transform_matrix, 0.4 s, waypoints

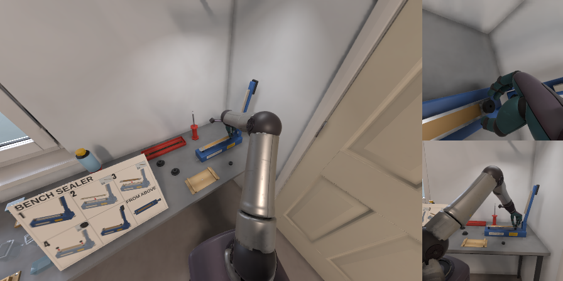R 707 -224 837, -8 -16 -98, 87 -49 1, 39, tips 14 19 124, 23 73 125, 6 74 126, -10 40 62, -22 40 56. Base. Camera 23 128 1461, 71 -22 -67, -29 -96 0
matrix: 0.485 0.871 -0.079 0.707 0.856 -0.492 -0.157 -0.224 -0.176 0.008 -0.984 0.837; gripper: 0.039; thumb: 0.014 0.019 0.124; index: 0.023 0.073 0.125; middle: 0.006 0.074 0.126; ring: -0.010 0.040 0.062; little: -0.022 0.040 0.056
base: 0.000 0.000 0.000

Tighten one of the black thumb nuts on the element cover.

matrix: 0.237 0.970 -0.044 0.707 0.955 -0.241 -0.172 -0.223 -0.177 -0.002 -0.984 0.835; thumb: 0.015 0.020 0.124; middle: 0.007 0.074 0.126; ring: -0.010 0.040 0.065; little: -0.022 0.040 0.058
base: 0.000 0.000 -0.001
